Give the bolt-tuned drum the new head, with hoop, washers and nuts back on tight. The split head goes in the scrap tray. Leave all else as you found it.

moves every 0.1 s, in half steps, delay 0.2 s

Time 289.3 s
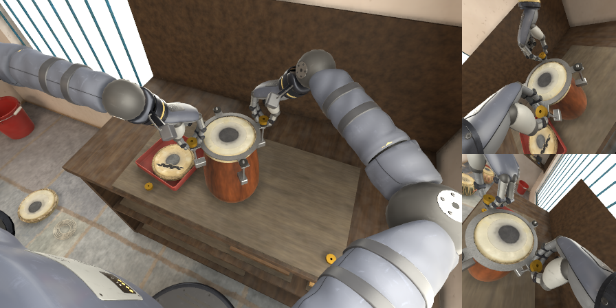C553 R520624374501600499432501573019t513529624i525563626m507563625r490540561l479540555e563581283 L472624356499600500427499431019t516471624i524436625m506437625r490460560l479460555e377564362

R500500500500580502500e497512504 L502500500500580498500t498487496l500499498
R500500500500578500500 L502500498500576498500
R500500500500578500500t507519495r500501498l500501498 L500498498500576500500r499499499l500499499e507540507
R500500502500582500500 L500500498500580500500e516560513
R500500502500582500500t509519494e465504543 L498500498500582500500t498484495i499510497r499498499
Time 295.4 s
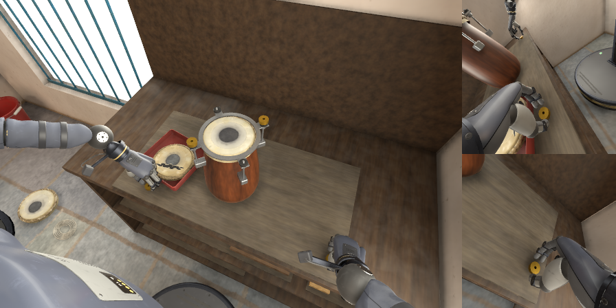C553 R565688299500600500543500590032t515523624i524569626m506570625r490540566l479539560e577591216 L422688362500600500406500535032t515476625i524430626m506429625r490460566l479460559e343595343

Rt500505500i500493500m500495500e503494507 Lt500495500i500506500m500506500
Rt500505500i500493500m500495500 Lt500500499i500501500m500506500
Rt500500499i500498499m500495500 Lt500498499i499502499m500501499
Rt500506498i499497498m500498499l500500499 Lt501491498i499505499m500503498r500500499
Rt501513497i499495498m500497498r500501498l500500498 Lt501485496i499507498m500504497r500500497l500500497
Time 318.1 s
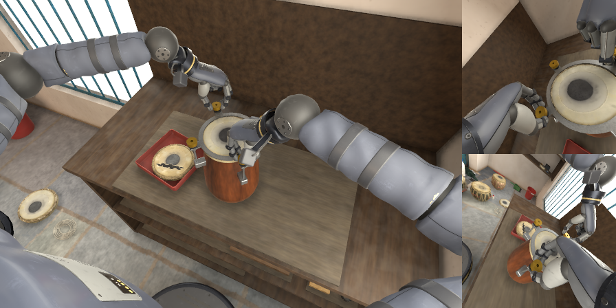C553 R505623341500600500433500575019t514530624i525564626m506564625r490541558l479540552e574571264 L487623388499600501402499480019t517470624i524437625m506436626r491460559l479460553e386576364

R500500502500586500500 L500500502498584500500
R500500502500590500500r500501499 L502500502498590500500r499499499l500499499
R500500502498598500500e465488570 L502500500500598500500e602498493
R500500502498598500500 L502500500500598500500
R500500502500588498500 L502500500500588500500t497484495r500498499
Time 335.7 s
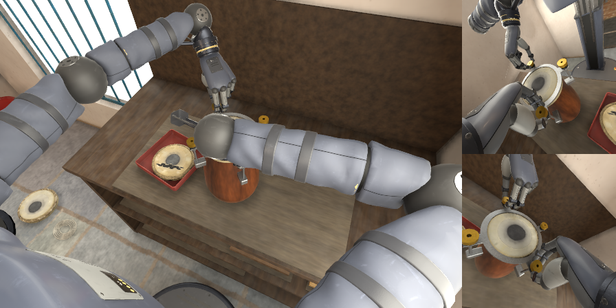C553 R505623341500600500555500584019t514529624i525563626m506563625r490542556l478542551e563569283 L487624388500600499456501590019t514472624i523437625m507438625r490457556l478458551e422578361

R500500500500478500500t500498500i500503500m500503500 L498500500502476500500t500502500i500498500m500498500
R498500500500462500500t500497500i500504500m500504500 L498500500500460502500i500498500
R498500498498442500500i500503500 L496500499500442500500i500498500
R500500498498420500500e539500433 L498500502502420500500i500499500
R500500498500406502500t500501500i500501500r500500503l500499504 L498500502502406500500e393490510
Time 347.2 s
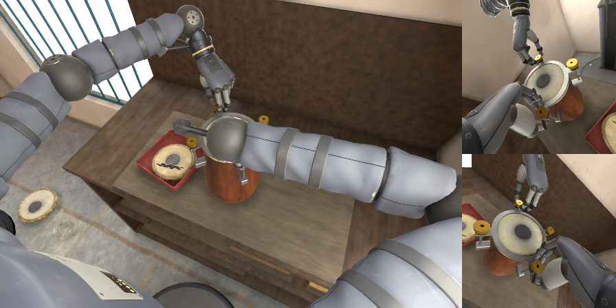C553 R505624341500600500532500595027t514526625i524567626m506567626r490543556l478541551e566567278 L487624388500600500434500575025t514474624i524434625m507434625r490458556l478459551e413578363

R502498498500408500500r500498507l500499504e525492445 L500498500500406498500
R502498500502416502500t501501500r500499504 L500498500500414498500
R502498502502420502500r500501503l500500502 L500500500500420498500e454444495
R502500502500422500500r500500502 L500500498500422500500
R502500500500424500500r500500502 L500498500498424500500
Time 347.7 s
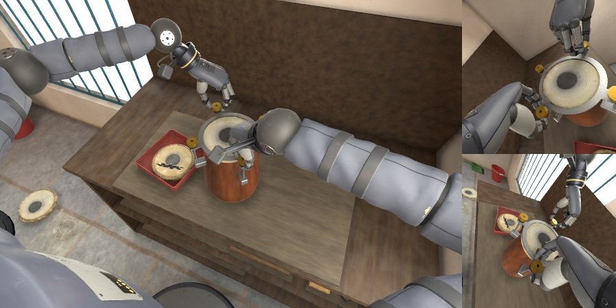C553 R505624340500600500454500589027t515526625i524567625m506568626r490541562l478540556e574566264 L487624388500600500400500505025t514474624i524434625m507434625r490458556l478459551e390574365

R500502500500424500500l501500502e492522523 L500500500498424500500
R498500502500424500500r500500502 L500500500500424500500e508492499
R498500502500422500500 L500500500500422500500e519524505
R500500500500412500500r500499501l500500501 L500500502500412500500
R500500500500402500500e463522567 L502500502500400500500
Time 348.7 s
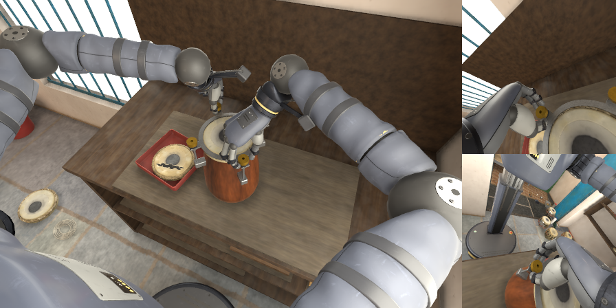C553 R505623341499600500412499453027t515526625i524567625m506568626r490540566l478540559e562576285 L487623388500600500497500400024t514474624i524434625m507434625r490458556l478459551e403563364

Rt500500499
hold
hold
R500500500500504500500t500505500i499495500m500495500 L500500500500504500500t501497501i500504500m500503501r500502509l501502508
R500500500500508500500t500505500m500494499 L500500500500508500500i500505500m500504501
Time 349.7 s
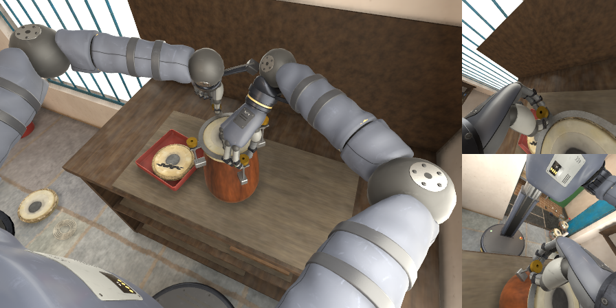C553 R505623341500600500420500440022t515527624i524563625m507564626r490540566l478540559e557576291 L487623388500600500512500401022t515473624i524436626m507437626r490460566l479461559e410562363

R500500500500588500500r500500497 L500500500500588500500r500500497l501500497
R500500500502596500500m500491496r500500497l501500498 L500500500500596500500r500500497e425508503
R500500500502596500500l501501498e541478427 L500500500500598500500t500487496i499507498m500506497l501499498
R500500500500590500500r500500497l500501498 L500500500500590500500t500485496i499508498m500507497r500500497l500500498e450510498
R500500500500582502500 L500500500500582498500t500484495l500500498e468510499
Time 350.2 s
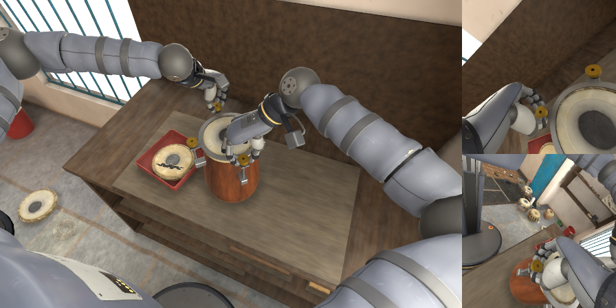C553 R505624341501600500401501511019t515529624i524563625m506564625r490540561l479540555e568575276 L487624388499600500441500419019t515471624i523436625m506437625r490460561l479461555e394564364

R500500500500578502500r500501497l500500498 L500500500500578498500r500499497l500500498
R500500500500576500500e506452473 L500500500500576500500l500499498
R500500500500574500500m499491497r500501498l500501498 L500500500500574500500
R500500500500572500500e496476497 L500500500500574500500t500486496r499499499e519562507
R500500500500572500500e499516508 L500500500500574500500t499490497i499506498m500505498r499499499l500499499
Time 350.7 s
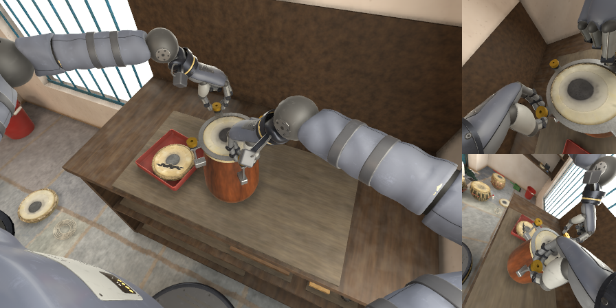C553 R505624341500600500433500574019t515529624i524563625m507564625r490541558l479541553e573565264 L487624388500600500402500479019t515471624i524436625m506437625r491459558l479460552e387568364

R500500500500574500500t504516495r500501499l500501499e499542518 L500500498500574500500
R502500500502574500500 L500500498500572500500r500499499
R502500500502564500500 L500500498500564500500t498488497i499507498m500506498
R500498502500540500500t507516495i497492497r499502499 L498500498500540500500t497485496i499507498r500499499
Lt496484495i499507498m500508497
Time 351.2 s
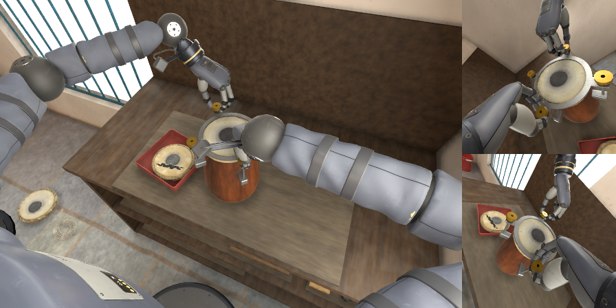C553 R505624341500600500492500600019t512530624i525562625m506564626r490542556l478542551e573567267 L487624389500600499409500542020t517471624i524436625m506437625r490458556l478458551e396579365

L500500500502502500500
R502498500
Rt509517496i498493498 Lt495484495
hold
R502498500500504500500 L500500500500504500500
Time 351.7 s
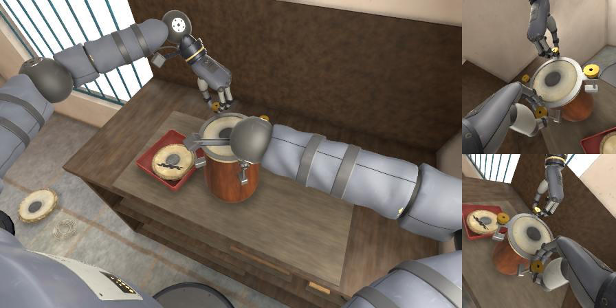C553 R505624341500600500503500600019t512529624i524562625m506563625r489543556l478542551e571567270 L487624388500600500415500553019t517470624i524437625m506436625r490457556l478458551e401580365

R502500500500508500500 L500500500500508500500
R500500500500516500500 L502500500500514500500
R500500500500524500500 L502500500500524500500t494485495i499506498
R502500500500538500500t509517495i498492497m500491496 L500500500500538500500
R502500500500552500500 L500500500500552500500
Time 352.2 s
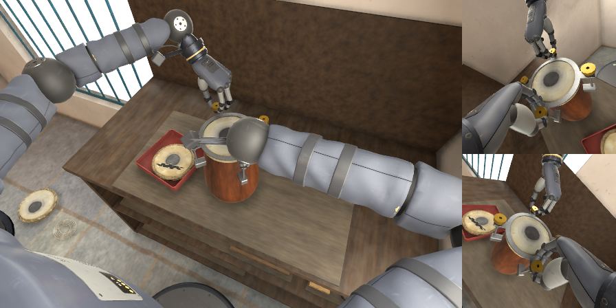C553 R505624341500600500511500599019t513530624i524562625m506564626r489543556l478542551e571567271 L487624388500600500419500559019t517471624i524437625m506437625r490457556l478458551e402580365

R502500500500562500500e466492553 L502500500500560500500t492485495
R502500500500560500500 L502500500500558500500
R502500500500536498500 L502500500500538502500
R504498499500514498500t511517495m500490496 L502500498
R504498499
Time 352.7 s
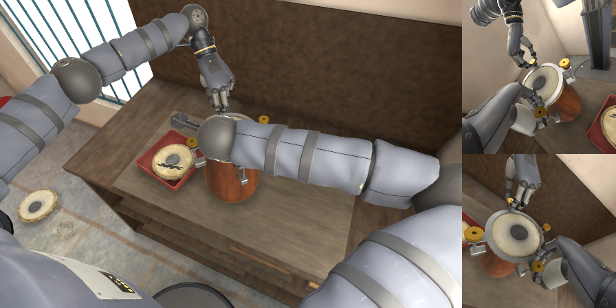C553 R504624341499600501553500585019t512530624i524562625m506565626r489543556l478542551e564566282 L487624388501600499453501588018t518470624i523437625m506437625r490457556l478458551e419579362

hold
Rt507512497i498493499m500494498 Lt493489497i500504499m500505498
R500500502500498502500t501504499i500498499m500499499 L502500500502498500500t498497500i500501500m500501500
R500500502500496502500t499499500i500501500m500502500 L502500500502496500500t500501500i500499500m500499500
R500500500498496500500t499498500i501502500m500503500 Lt499502500i500498500m500497500
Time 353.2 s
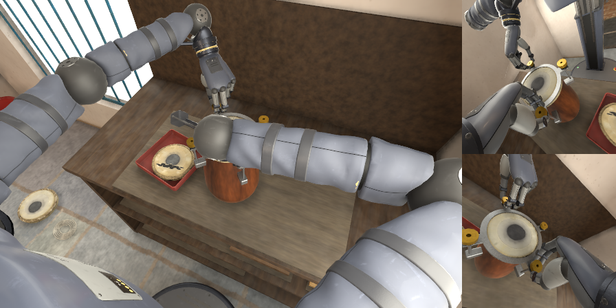C553 R505624341500600501555499583020t514529624i524563625m506563625r489543556l478542551e563566283 L487624388500600499455500589019t519471624i524437625m506437625r490457556l478458551e422579361

R500498500t500497500i500503500m500504500 L500498500t498503500i500496500m500496500
R500496500500500500500t500496500i500504500m500505500 L500496500t498504500i500495500m500495500r500500501
R498490500t501489500i500513500m500512500r500499502l500500503 L500488500t497514499i500487500m500487500r500503503l501502503
R498472498t501482500i500520500m500519500r500498506l500498504 L500472500t497520499i500480500m500480500r500502506l500502505
R503460496500498500500t501482500i499519500m500519500r500498504l501497506 L494460497500494500500t498518500i500482500m500482500r500501504l500501504
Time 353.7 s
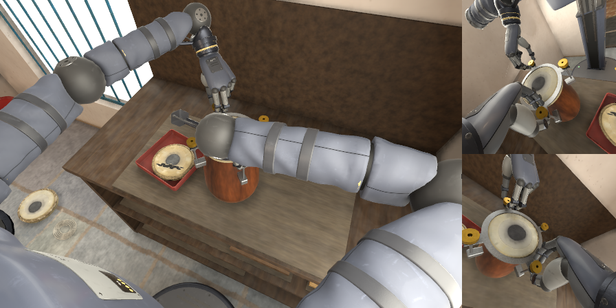C553 R505623341500600500554500584029t513524625i524568625m506569625r489543556l478542551e563566282 L487623388500600500454500589029t518475625i524432625m506431625r490458556l478459551e421578361

R516464488500496500500t501488500r500498506l501499503 L475466492500476500500i500489500m500489500r500500503l500501505
R527478480500492500500r500499505 L455478487500460500500t499504500r500500502e381498526
R534482477500490500500r500499505l500500502e531490446 L440482483500448500500r500500502l501500504
R541484470500488500500r500500502e534492434 L429482477500436500500i500499500r500500502
R550482463500486500500r500500501e536498423 L421482474500426498500r500500502
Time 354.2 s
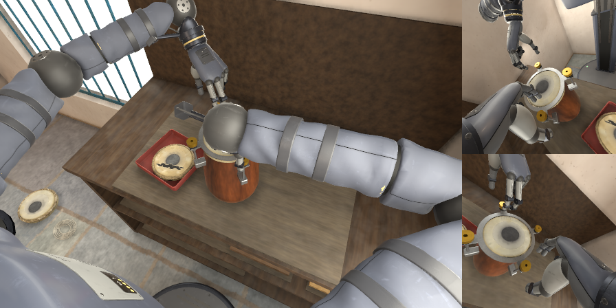C553 R509616338500600500550500587070t515505625i524589625m506589625r490540564l478541556e566563277 L481616387499600501437499577069t515495624i524411625m506411625r490460562l478461558e408576364

R553482460500484500500l501500501e535504414 L415484471498420498500r500500502
R555484460500484500500e532504408 L414484469498418500500r500500502
R554484462500484500500e529510405 L414484469498418500500
R556484462500484500500l500499501e520512406 L414484469498418500500
R554486462498484500500 L414486469498418500500
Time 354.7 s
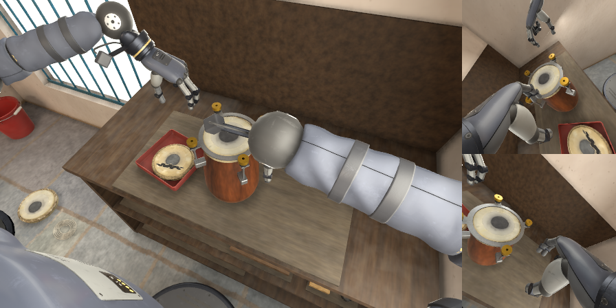C553 R522611329500600500538500593070t515504625i523589625m506589625r490540566l479540559e576563256 L460611380500600501402499518069t515495624i524411625m506411625r490460565l479461560e367574360

R554488462500484500500 L413488471500418502500
R556490462500484500500 L413490471500418502500
R554492464500484500500 L417492473498420500500
R545494470500488500500 L433494478498434500500
R534498479500492500500 L450498484500452500500
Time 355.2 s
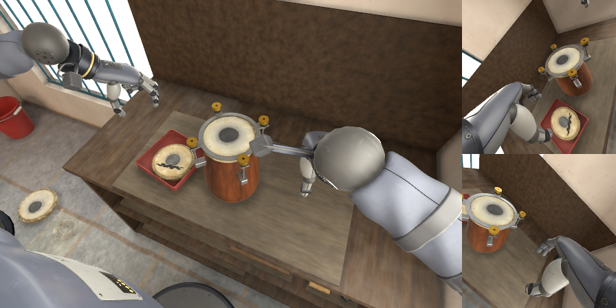C553 R537608319500600500524500597070t515504625i523589625m506589625r490540566l478539559e580567232 L436608372500600501416500446069t515495624i524411625m506411625r490460566l479461560e340571343

R518500489 L475500494500474502500
R505500497498498500500
R500500502
L500500500
hold
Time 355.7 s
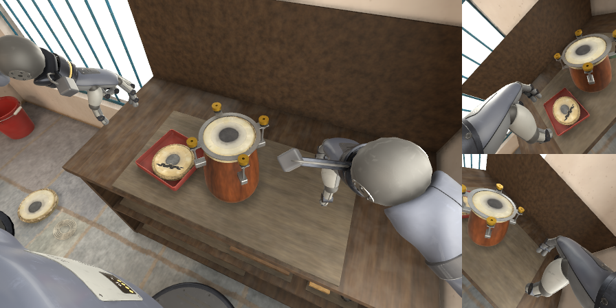C553 R543607315500600500518500598070t515504625i523589625m506589625r490540566l478539559e579570221 L428607369500600500436500424069t515495624i524411625m506411625r490460566l479461560e333572336

hold
hold
hold
hold
hold
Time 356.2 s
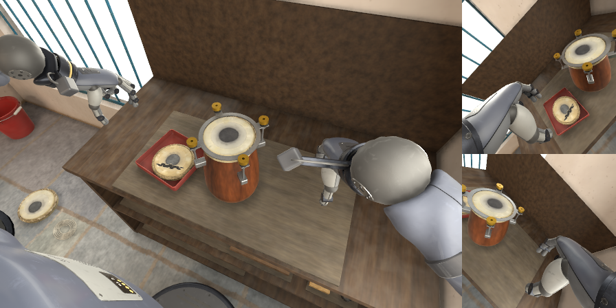C553 R543607315500600500518500598070t515504625i523589625m506589625r490540566l478539559e579570221 L428607369499600500435500424069t515495624i524411625m506411625r490460566l479461560e333572336

hold
hold
hold
hold
hold
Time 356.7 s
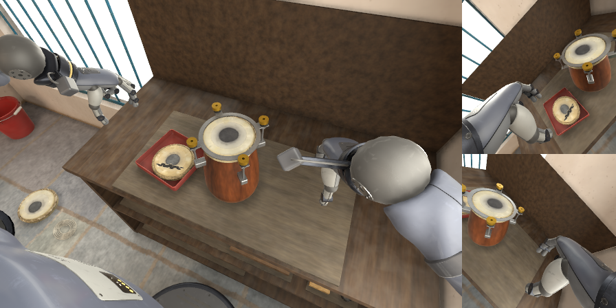C553 R543607315500600500518500598070t515504625i523589625m506589625r490540566l478539559e579570221 L428607369499600500435500424069t515495624i524411625m506411625r490460566l479461560e333572336

hold
hold
hold
hold
hold
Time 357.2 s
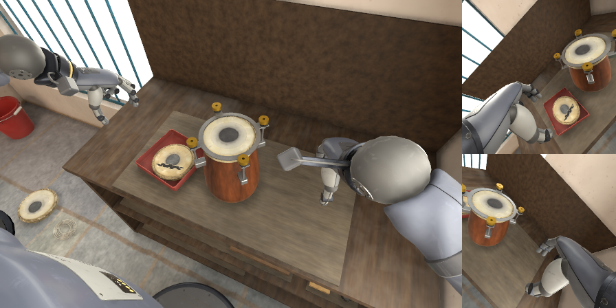C553 R543607315500600500518500598070t515504625i523589625m506589625r490540566l478539559e579570221 L428607369499600500435500424069t515495624i524411625m506411625r490460566l479461560e333572336

done
